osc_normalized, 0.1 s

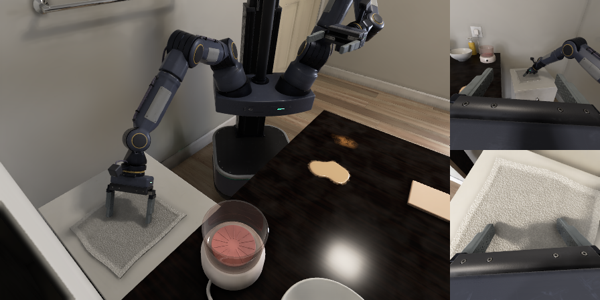R 683 -516 581, 59 -15 -79, -25 -97 0, 110. L 383 88 970, 52 -85 -7, -85 -52 -2, 110. Camera 1146 -288 1213, -76 8 -65, 8 100 2

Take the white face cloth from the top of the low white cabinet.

[-0.001, -0.003, -0.012, 0.000, 0.000, 0.000, -1.00, 0.000, 0.000, 0.000, 0.000, 0.000, 0.000, -1.00]
